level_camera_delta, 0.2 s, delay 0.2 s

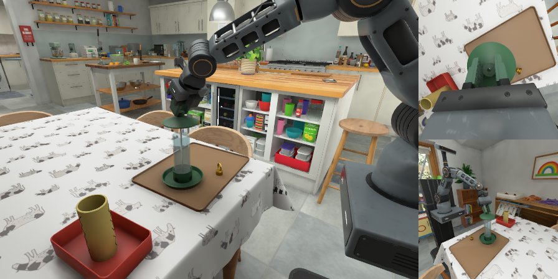R -91 182 658, -39 80 46, 76 0 65, 25. Camera 444, 0 40 92, 100 -1 0

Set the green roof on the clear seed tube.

R500510499500500500475
